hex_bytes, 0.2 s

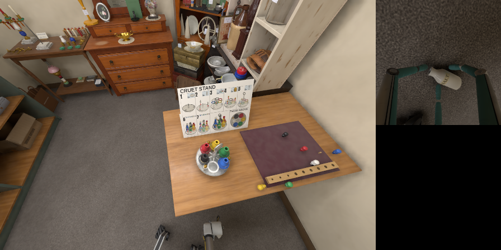R 239 1475 -170, 10 99 -13, 62 -17 -77, 66, tips 0 -40 199, 34 20 200, -34 20 200. Base. Camera 1496, 0 84 55, 100 0 0

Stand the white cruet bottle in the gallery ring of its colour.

8028007FC800800800A448008008007B87D88008467E07FF800800800
